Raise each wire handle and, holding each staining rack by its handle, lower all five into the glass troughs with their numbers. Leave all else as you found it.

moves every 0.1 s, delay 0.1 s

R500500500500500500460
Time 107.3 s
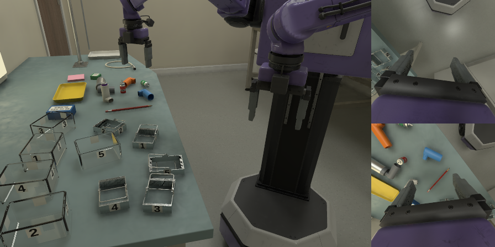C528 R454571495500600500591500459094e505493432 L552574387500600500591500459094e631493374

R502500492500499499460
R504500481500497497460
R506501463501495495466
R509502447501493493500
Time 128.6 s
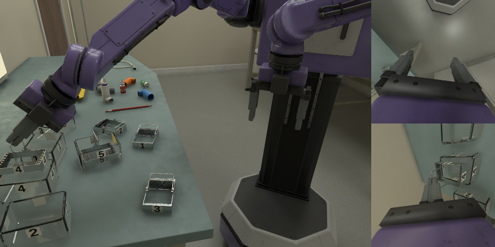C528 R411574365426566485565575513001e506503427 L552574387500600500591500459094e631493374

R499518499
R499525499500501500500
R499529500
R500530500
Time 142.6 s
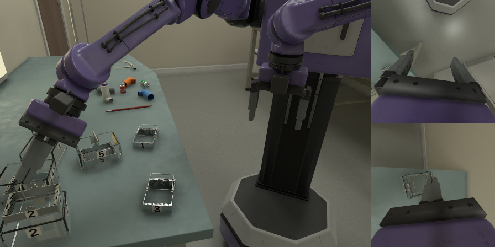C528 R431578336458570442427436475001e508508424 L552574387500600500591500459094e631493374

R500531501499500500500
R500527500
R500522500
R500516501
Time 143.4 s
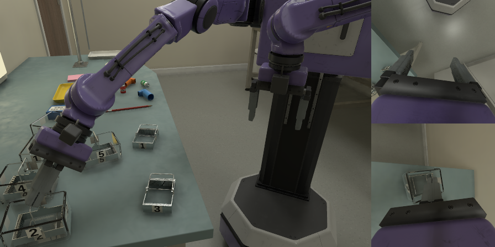C528 R431590337458570442427436476001e506517424 L552574387500600500591500459094e631493374

hold
R501501500500500500519
hold
hold
hold
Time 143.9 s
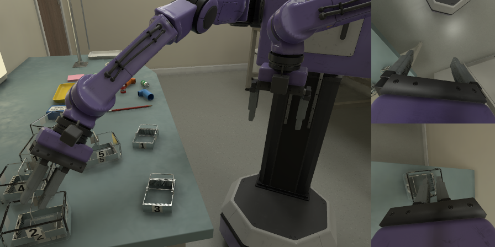C528 R431590337458570442427436476020e506517424 L552575387500600500591500459094e631493374

R501497502
R503493506
R508489511502498501500
R514485516505494501500
R523485520509490502500
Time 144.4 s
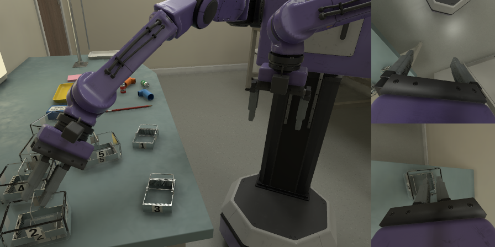C528 R432588339458570442428436474020e506509425 L552575387500600500591500459094e631493374

R532489524512486502500
R540494527513483503500
R544499528514481503500
R545501528514480502500
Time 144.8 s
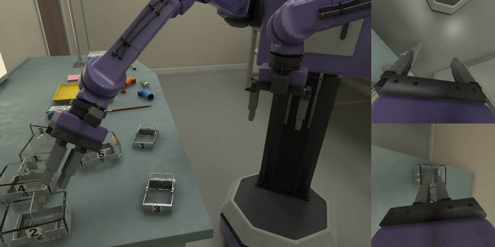C528 R442585346465575445435438457020e508495429 L552575387500600500591500459094e631493374

R545503527514479502500
R545505527514479502500e511472510
R546506527513479502500e511475510
R546507527512479501500e510477510
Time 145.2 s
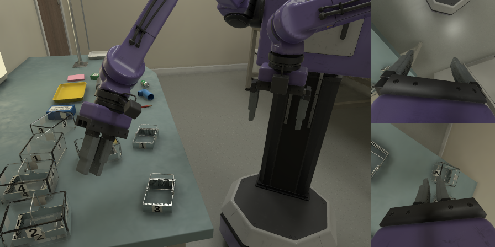C528 R456586355474582449449444435020e511485433 L552574387500600500591500459094e631493374

R545507528511478501500
R545508528511478500500
R545508527511477500500
R545509527510477500500
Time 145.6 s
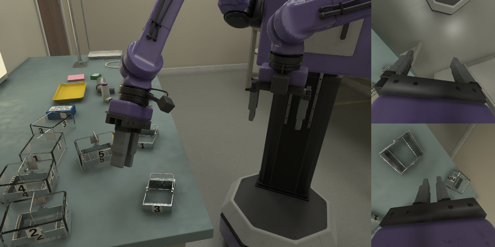C528 R470588363484588454466452419020e512479437 L552574387500600500591500459094e631493374

R545511526509477500500
R540512523508479500500
R531513517506483499500
R521512510504488499500
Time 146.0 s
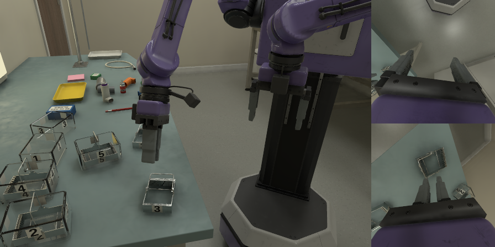C528 R483591371494592460488460409020e513475439 L552574387500600500591500459094e631493374

R511508505503493499500
hold
R502501501
hold
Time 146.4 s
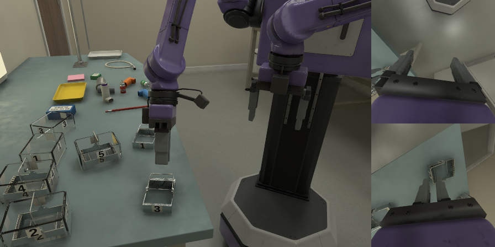C528 R487593373498593463495463407020e513476439 L552575387500600500591500459094e631493374

hold
hold
R500506498
R500512497
R500519494
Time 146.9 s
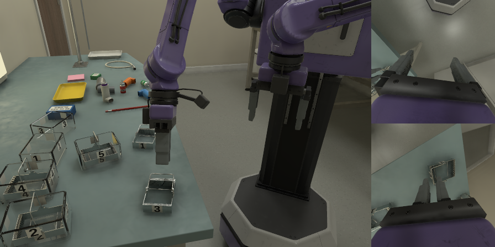C528 R487594373498593463495463407020e512477438 L552574387500600500591500459094e631493374

R499521493
R499519493
R500514495
hold
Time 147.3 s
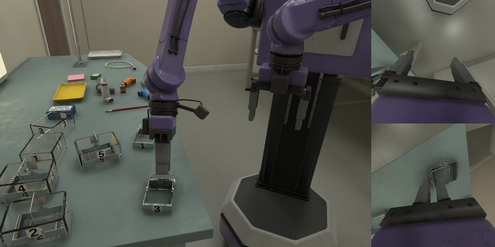C528 R487600371498593463495463407020e510482435 L552575387500600500591500459094e631493374

hold
hold
R500500500
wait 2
R500500500500500500480
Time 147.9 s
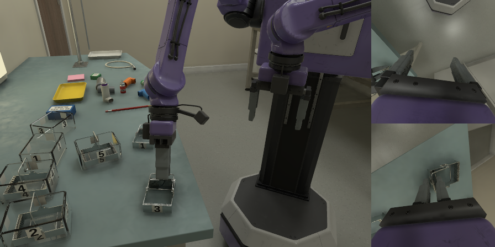C528 R487602370498593463495463407020e510483435 L552574387500600500591500459094e631493374

hold
hold
hold
R500498499
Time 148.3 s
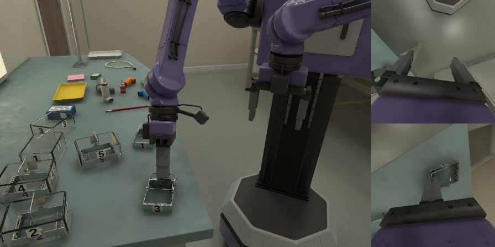C528 R487602370498593463495463407001e510483435 L552574387500600500591500459094e631493374

R500493498
R500488496
R500482493
R499481490502500500500
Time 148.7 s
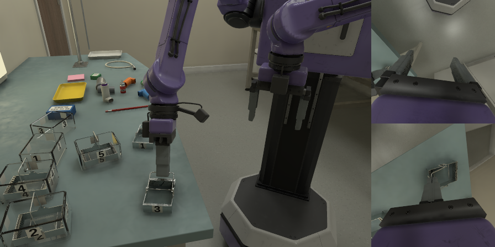C528 R487599369498593463495463407001e512481435 L552575387500600500591500459094e631493374

R499483489506500500500
R499487489511500499500
R500491491516500499500
R500494492519500499500
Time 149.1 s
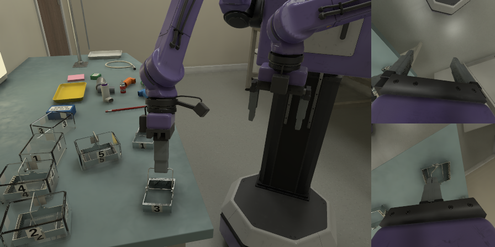C528 R487594366499596472494472404001e520481430 L552574387500600500591500459094e631493374

R500495493521500499500
R500494494522500499500
R500492494523500499500
R500490495521500499500
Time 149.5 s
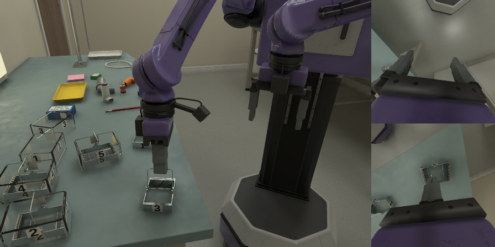C528 R487593364500600492494492401001e525487425 L552574387500600500591500459094e631493374

R500486496516500500500
R500487498511500500500
R500490499
hold
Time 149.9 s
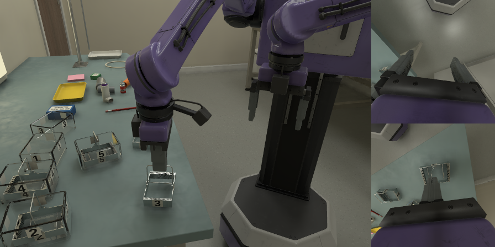C528 R487589362500600510494510401001e525495421 L552574387500600500591500459094e631493374

hold
hold
hold
R498495502500496500500
R495490504500491500500
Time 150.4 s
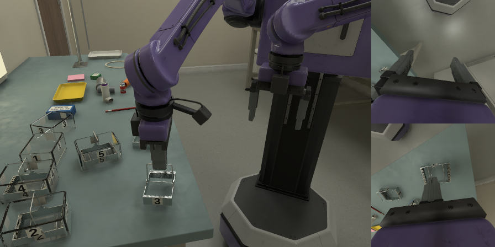C528 R487588362501599511494511401001e525495421 L552575387500600500591500459094e631493374

R489483508500484500500
R484480513501479500500
R479478516501476500500
R477480518501474500500
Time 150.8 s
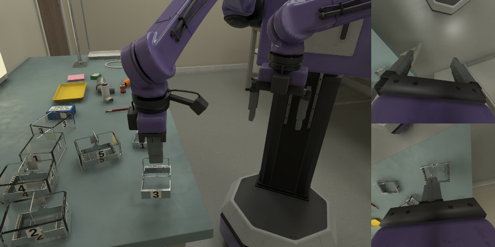C528 R483583365499599511511511401001e524491423 L552574387500600500591500459094e631493374

R475481519501474500500
R474483520501473500500
R474484520501474500500
R474485520501474500500
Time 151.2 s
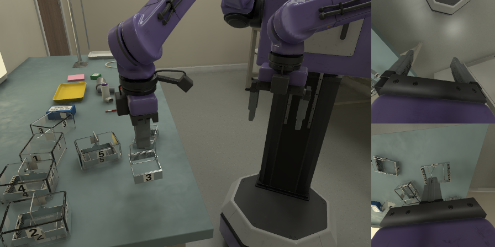C528 R475577371496599511539511409001e520485428 L552575387500600500591500459094e631493374

R473486520500474501500
R473487521501473501500
R472488521500473501500
R472489522501473501500
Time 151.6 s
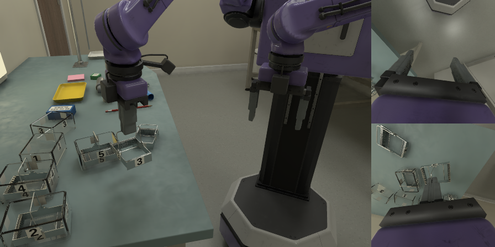C528 R467573377492599509564512424001e516481433 L552574387500600500591500459094e631493374

R472490522501474501500
R472491522501474501500
R472491521501474501500
R472492521500474500500
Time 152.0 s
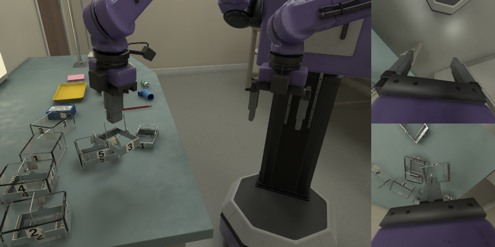C528 R458570384489599507583513445001e511478439 L552574387500600500591500459094e631493374

R472493522500474500500
R471494522500474501500
R471495522501473501500
R471495522501473501500
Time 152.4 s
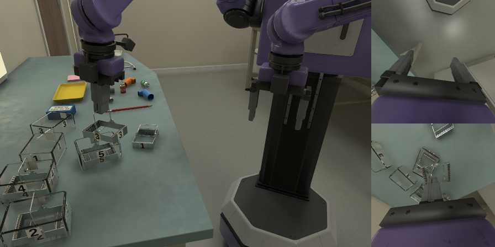C528 R449568391487599504595513471001e505476446 L552574387500600500591500459094e631493374

R471496522500473501500
R471497522500474501500
R471498522500474501500
R471498522500474501500
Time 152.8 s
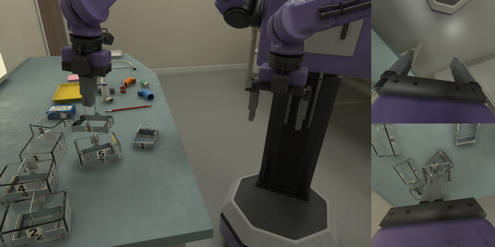C528 R439567398486599500599514500001e498476454 L552574387500600500591500459094e631493374

R471499522500474501500
R471499522500474501500
R471500522500474501500
R471501522500474501500
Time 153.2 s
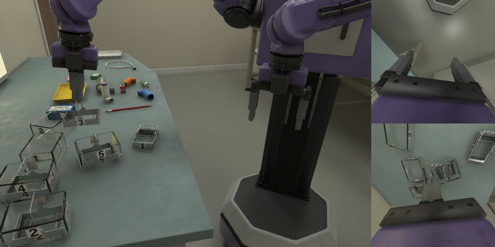C528 R430567404486599496595514528001e491479462 L552574387500600500591500459094e631493374

R471502522500474501500
R471503523500473501500
R471504523500473501500
R472504522499474501500
